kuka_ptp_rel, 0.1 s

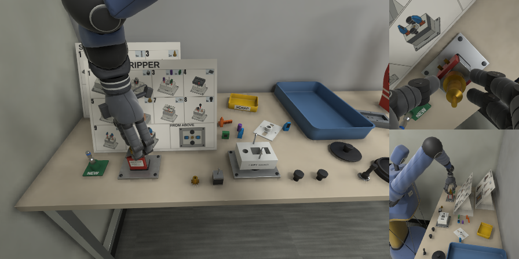R joints 138 8 -113 122 -51 32 -11, 524 118 97, 1 1 -100, -80 -60 -1, 39, tips 0 -31 176, 15 30 178, -15 30 178. Torso joints 454. Camera 140 -11 461, 77 -8 -64, -11 -99 0

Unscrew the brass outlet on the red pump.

PTP_REL {A1 -0.57, A2 0.14, A3 0.68, A4 -0.07, A5 -0.98, A6 -0.16, A7 10.03}
GRIP(39.1)
